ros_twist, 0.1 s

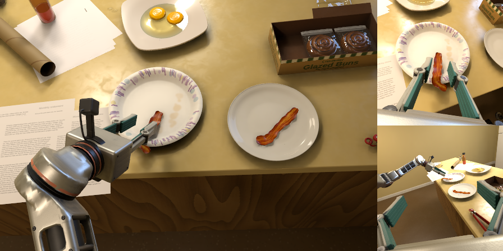R 404 23 272, 27 96 -11, 96 -28 0, 144. L 591 654 70, 69 -34 -64, -43 -90 1, 37. Camera 218 521 716, 49 4 -87, -1 -100 -6

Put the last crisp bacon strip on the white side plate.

right_twist: {linear: {x: 0.000, y: 0.000, z: 0.000}, angular: {x: 0.00, y: 0.00, z: 0.00}}
right_gripper: {position: 0.144}
left_twist: {linear: {x: 0.000, y: 0.000, z: 0.000}, angular: {x: 0.00, y: 0.00, z: 0.00}}
left_gripper: {position: 0.037}
